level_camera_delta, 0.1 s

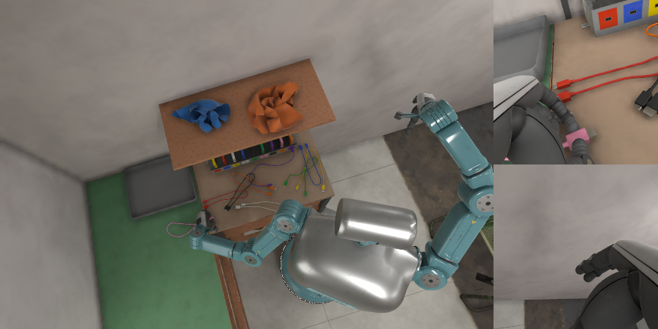R 458 999 501, 0 100 0, 39 0 92, 96, tips 15 -12 123, 21 106 124, 4 106 125. L -330 1654 289, 39 91 16, 52 -7 -85, 4, tips 18 -33 106, 18 -59 108, 6 -44 64. Base. Camera 1653, -9 94 33, 100 9 0

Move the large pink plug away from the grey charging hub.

R500500500 L500500500500500500496t500497499i500504498m500499500 B500500500
